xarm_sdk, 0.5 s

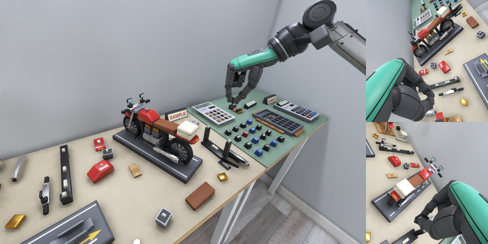R 566 -266 254, 3 9 -100, 49 87 9, 0, tips 15 38 124, 16 54 125, 7 45 63, -10 43 56, -22 42 51. L 469 299 294, -1 0 -100, -57 82 0, 0, tips 13 -37 122, 18 -46 123, 6 -44 64, -10 -43 57, -22 -41 52. Base. Camera 218 -25 424, 81 -24 -54, -24 -97 7
right.set_servo_cartesian([566.5, -265.9, 253.8, 174.7, -0.7, 150.6])
right.set_gripper_position(0)
right.move_thumb(15.3, 38.2, 123.7)
right.move_index(16.3, 54.4, 125.1)
right.move_middle(6.6, 44.9, 62.8)
right.move_ring(-10.1, 42.5, 56.0)
right.move_little(-21.8, 41.7, 50.8)
left.set_servo_cartesian([469.3, 298.9, 293.6, 179.8, -0.3, -145.0])
left.set_gripper_position(0)
left.move_thumb(13.1, -36.8, 122.0)
left.move_index(17.7, -45.7, 123.4)
left.move_middle(6.4, -44.3, 64.3)
left.move_ring(-10.0, -42.5, 57.5)
left.move_little(-21.8, -41.3, 52.1)
base.move(0.0, 0.0, 0.0)

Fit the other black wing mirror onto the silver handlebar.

right.set_servo_cartesian([566.5, -265.2, 253.9, 174.7, -0.7, 150.6])
right.move_thumb(17.0, 47.9, 120.6)
right.move_index(17.9, 44.3, 121.1)
right.move_middle(6.5, 44.9, 62.6)
right.move_ring(-10.4, 42.0, 55.8)
right.move_little(-21.4, 41.7, 50.7)
left.set_servo_cartesian([469.2, 299.8, 293.4, 179.8, -0.3, -145.0])
left.move_thumb(15.9, -47.1, 119.0)
left.move_index(20.0, -35.5, 118.5)
left.move_middle(6.4, -44.3, 67.0)
left.move_ring(-9.9, -41.8, 59.3)
left.move_little(-20.9, -40.4, 54.3)
base.move(-0.3, 9.4, 8.3)
